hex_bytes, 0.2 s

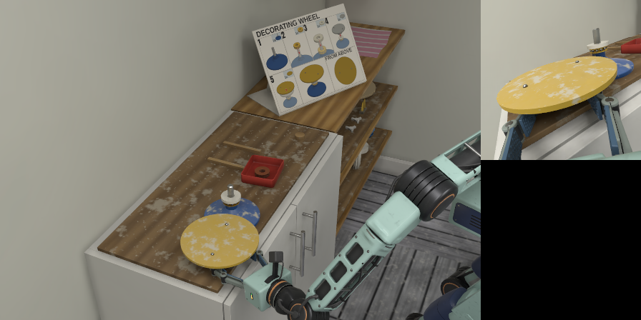R -67 988 1038, -62 12 77, 78 -1 63, 79. Camera 1018, -2 56 83, 100 4 0

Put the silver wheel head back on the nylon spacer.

8137FE89A8008008006D3
